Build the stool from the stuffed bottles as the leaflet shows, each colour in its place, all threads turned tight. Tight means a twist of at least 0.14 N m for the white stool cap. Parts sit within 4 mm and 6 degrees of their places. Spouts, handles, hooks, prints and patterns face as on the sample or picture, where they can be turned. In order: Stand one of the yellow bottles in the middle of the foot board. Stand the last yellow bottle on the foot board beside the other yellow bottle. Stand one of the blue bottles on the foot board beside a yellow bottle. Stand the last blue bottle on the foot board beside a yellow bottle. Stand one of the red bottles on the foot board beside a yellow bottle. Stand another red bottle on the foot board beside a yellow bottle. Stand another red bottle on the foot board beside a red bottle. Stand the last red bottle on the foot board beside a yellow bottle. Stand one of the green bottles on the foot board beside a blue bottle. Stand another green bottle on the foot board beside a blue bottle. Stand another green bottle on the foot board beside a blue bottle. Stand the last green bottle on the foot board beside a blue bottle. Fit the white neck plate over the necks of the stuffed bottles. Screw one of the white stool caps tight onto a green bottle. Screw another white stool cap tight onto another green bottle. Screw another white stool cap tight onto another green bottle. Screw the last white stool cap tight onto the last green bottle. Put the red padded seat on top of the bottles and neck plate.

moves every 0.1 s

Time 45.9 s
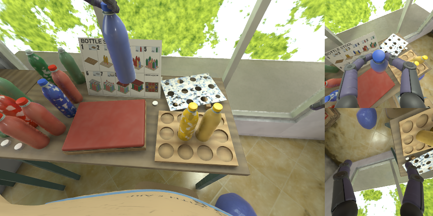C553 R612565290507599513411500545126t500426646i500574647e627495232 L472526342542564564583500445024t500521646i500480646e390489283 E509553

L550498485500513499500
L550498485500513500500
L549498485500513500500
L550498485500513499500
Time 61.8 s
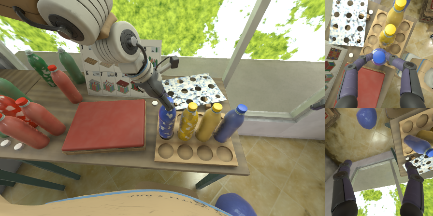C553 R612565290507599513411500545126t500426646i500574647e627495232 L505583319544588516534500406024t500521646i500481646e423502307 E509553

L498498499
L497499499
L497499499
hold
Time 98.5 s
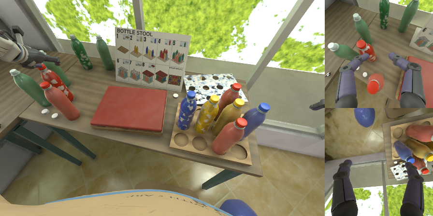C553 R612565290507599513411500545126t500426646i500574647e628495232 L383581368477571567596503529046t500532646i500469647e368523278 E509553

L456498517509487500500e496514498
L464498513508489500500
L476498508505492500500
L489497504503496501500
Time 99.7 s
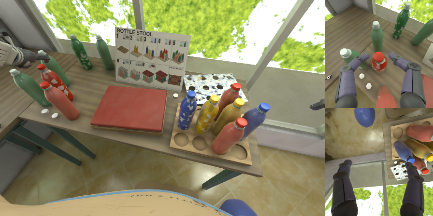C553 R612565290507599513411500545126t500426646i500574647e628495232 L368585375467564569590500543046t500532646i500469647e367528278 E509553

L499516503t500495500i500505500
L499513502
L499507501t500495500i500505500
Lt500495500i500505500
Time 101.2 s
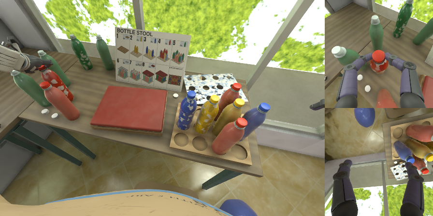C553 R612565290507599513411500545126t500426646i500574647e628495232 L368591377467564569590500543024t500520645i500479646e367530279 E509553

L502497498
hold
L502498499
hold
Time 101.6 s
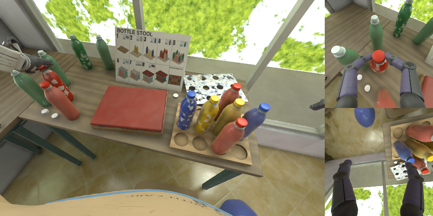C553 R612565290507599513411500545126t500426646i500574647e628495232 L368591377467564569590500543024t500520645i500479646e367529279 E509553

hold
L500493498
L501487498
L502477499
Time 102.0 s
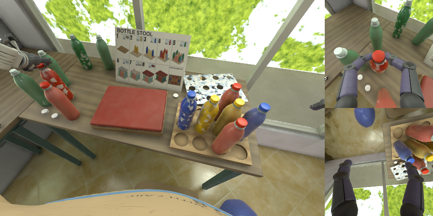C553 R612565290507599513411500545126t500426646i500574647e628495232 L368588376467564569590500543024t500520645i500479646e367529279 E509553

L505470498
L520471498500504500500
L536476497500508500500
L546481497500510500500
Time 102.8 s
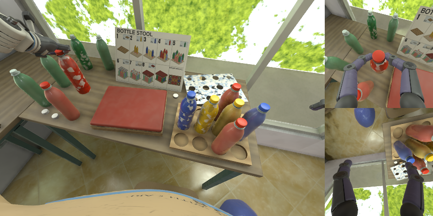C553 R612565290507599513411500545126t500426646i500574647e628495232 L402572375487564576598500517024t500520645i500479646e372520284 E509553

L552492496500512500500
L552494497500512499500
L552496497500512499500e519488517
L552497497500512500500
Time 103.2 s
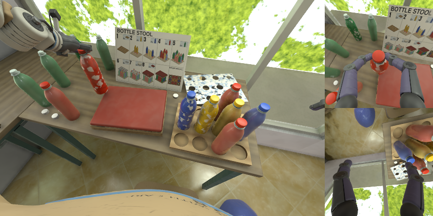C553 R612565290507599513411500545126t500426646i500574647e628495232 L426570374500564577600500500024t500520645i500479646e379516291 E509553

L553497496500512500500
L553498496500512500500
L553498496500513500500
L552498495500513499500
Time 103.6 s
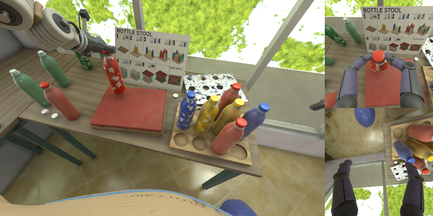C553 R612565290507599513411500545126t500426646i500574647e627495232 L450570372515564575598500481024t500520645i500479646e389512299 E509553

L552498494500512499500e526494515
L550498492500512500500e527493513
L551497489500512500500
L551498487500512499500
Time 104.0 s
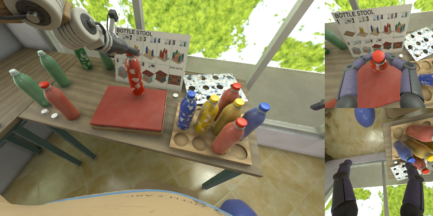C553 R612565290507599513411500545126t500426646i500574647e627495231 L473570368528564571593500464024t500520645i500479646e401509305 E509553

L550498485500513499500
L550498484500513500500
L550498484500512500500
L550498485500512500500
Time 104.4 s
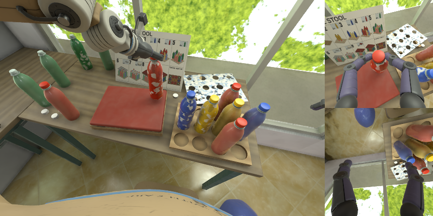C553 R612565290507599513411500545126t500426646i500574647e627495231 L496570362540565565585500447024t500520645i500479646e414509309 E509553

L550497485500513499500e530499506
L550498485500513499500
L548498485501512499500
L548498485501512499500
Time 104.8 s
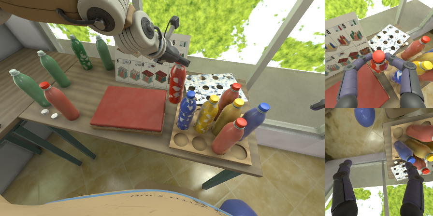C553 R612565290507599513411500545126t500426646i500574647e627495231 L519570355552564556573500432024t500520645i500479646e427509311 E509553

L548497485500512500500
L548498485500512500500
L549500485500512499500
L546505486500511499500
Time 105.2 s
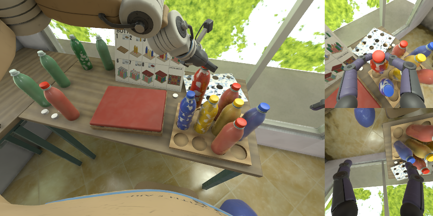C553 R612565290507599513411500545126t500426646i500574647e627495231 L541571348561565546560500420024t500520645i500479646e442512311 E509553

L539512488501510499500
L522520493501506499500
L508525496
L500520498500501500500
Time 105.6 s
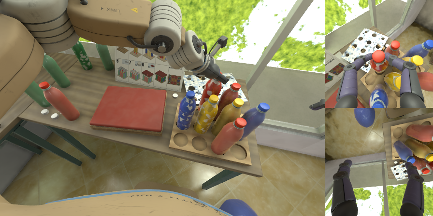C553 R611565290507599513411500545126t500426646i500574647e627495231 L551580345565564541553500415024t500520645i500479646e451519311 E509553

L498512499
hold
L498500499
hold
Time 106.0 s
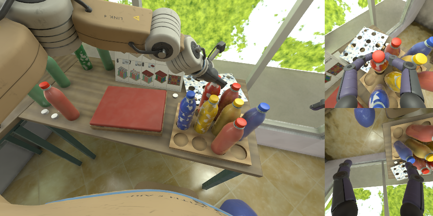C553 R611565290507599513411500545126t500426646i500574647e627495231 L551583345565564541553500415024t500520645i500479646e452521311 E509553

hold
hold
hold
L498498499
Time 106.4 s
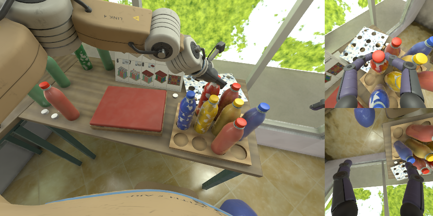C553 R611565290507599513411500545126t500426646i500574647e627495231 L550583345565564541553500415024t500520645i500479646e452521311 E509553

L496498499
hold
hold
hold
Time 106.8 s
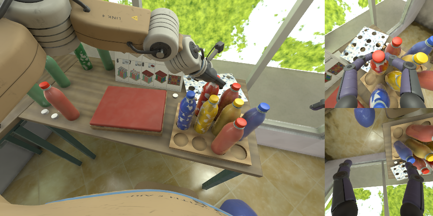C553 R611565290507599513411500545126t500426646i500574647e627495231 L550583346565564541553500415024t500520645i500479646e451521311 E509553

L499501498
L500503498
L499504498
L499505498
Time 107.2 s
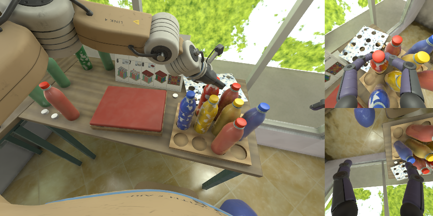C553 R611565290507599513411500545126t500426646i500574647e627495231 L550585345565564541553500415024t500520645i500479646e451522312 E509553

L499505499
L499505499
L498505499
L498504499
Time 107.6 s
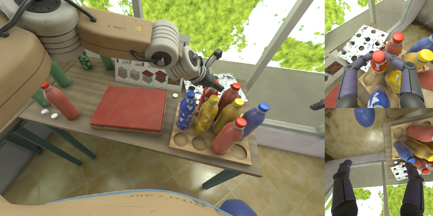C553 R611565290507599513411500545126t500426646i500574647e627495231 L550588345565564541553500415024t500520645i500479646e452524312 E509553

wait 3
Lt500493498i500510497
L498499499t500499500i500501500
Lt500502500i500498500
Lt500504500i500496500
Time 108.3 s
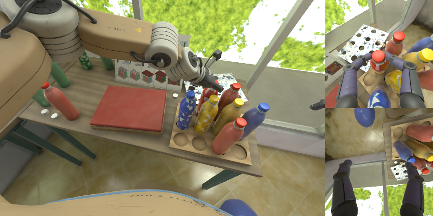C553 R611565290507599513411500545126t500426646i500574647e627495231 L550589345565564541553500415028t500522646i500477647e452524312 E509553

Lt500507500i500495500
Li500495500
L499498499i500497500
hold
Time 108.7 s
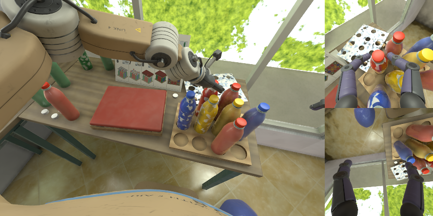C553 R612565290507599513411500545126t500426646i500574647e627495232 L550589345565564541553500415039t500528646i500472647e452524312 E509553

L498495498t500504500i500496500
L497489497
L489484497500498500500
L477482496499496501500i500499500
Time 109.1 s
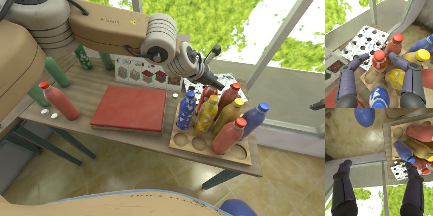C553 R611565290507599513411500545126t500426646i500574647e627495232 L547584345564565542555500416046t500532646i500469647e450522312 E509553

L465484496497493501500
L453491497496489502500
L447497498496487503500
L445498499496487503500
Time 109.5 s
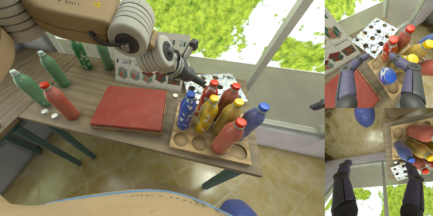C553 R612565290507599513411500545126t500426646i500574647e627495232 L527581344555568548568498426046t500532646i500469647e438515313 E509553

L446499498496487503500e473487497
L445499498496486503500
L445499498496486503500
L446499499497486503500
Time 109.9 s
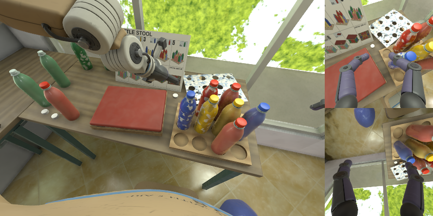C553 R612565290507599513411500545126t500426646i500574647e627495232 L503581344542573554581497441046t500532646i500469647e424510311 E509553

L446499499497486502500
L445499498497486502500
L444500498498486502500e474492490
L445500498498485502500
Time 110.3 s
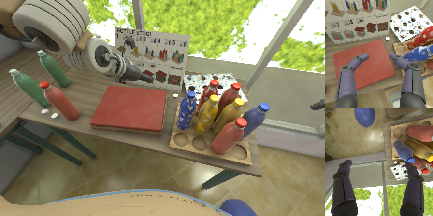C553 R612565290507599513411500545126t500426646i500574647e627495232 L479581345529575559591497460046t500532646i500469647e412507308 E509553

L445499498499485502500
L445499499499486502500
L446499499499486502500e474498486
L446499498500486502500e476492482
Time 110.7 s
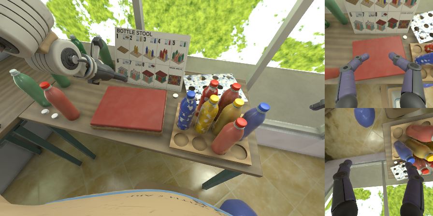C553 R612565290507599513411500545126t500426646i500574647e627495232 L456581345514576563598498480046t500532646i500469647e399506302 E509553

L446499498500485502500e475495482
L446499498500485501500e474502482
L447499499501486501500
L446499499502486502500
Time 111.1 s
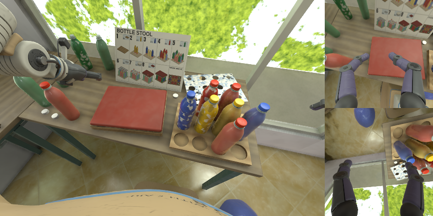C553 R612565290507599513411500545126t500426646i500574647e627495232 L432581345500576565600499501046t500532646i500469647e386507293 E509553

L447499498502486502500
L447499499502486501500
L447499499503486501500
L446498498503486501500e477518475
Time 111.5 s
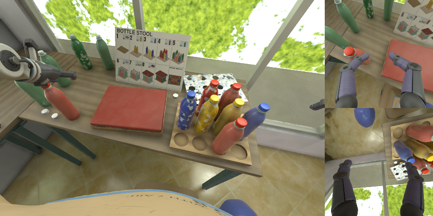C553 R612565290507599513411500545126t500426646i500574647e628495232 L408581345485573566598500522046t500532646i500469647e373515283 E509553

L449498498503487501500e482518477
L453499499504487502500e484517480
L463499499503490502500e489511484
L476498499502494501500e494506489
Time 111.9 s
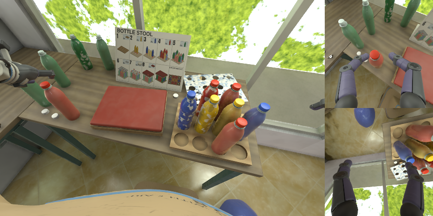C553 R612565290507599513411500545126t500426646i500574647e628495232 L389581345474570566593500537046t500532646i500469647e365522273 E509553

L487498499502496501500
hold
hold
L500499499500500500500
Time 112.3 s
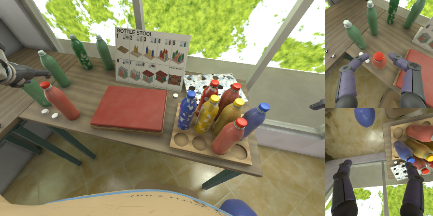C553 R612565290507599513411500545126t500426646i500574647e628495232 L387581345472569566592500540046t500532646i500469647e364523271 E509553

hold
hold
L500503500
L500509501
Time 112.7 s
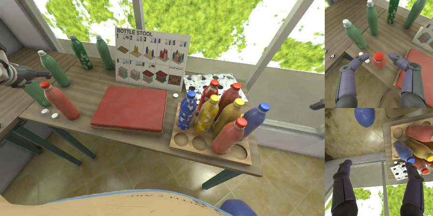C553 R612565290507599513411500545126t500426646i500574647e628495232 L387582346472569566592500540046t500532646i500469647e364524271 E509553

L498515502
L498518503t500495500i500505500
L499515503
L499510502t500495500i500505500
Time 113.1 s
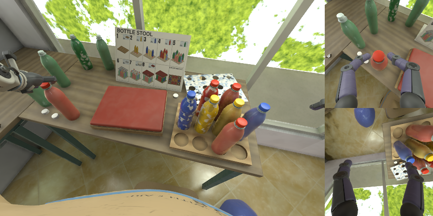C553 R612565290507599513411500545126t500426646i500574647e628495232 L386590347471569566592500540038t500528646i500473647e364526272 E509553

Lt500495500i500505500
L500500499t500495500i500505500
Lt500495500i500505500
Lt500495500i500505500
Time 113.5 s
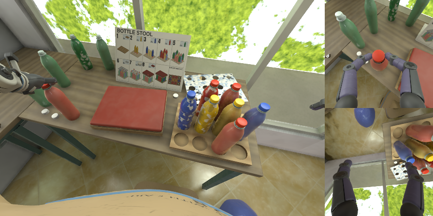C553 R612565290507599513411500545126t500426646i500574647e628495232 L386591348472569566592500540027t500522646i500477647e364527272 E509553

Lt500495500i500501500
Lt500498499i500505498
Lt500493497i500514495
Lt500488495i500521492
Lt500486495i500521492
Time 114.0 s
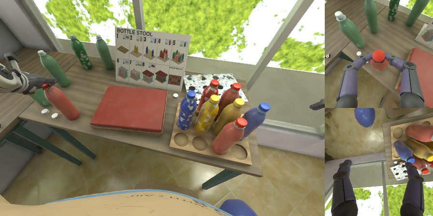C553 R612565290507599513411500545126t500426646i500574647e628495232 L386591348472569566592500540024t500520646i500479646e364527272 E509553

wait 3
L501498498
L502498498
hold
hold
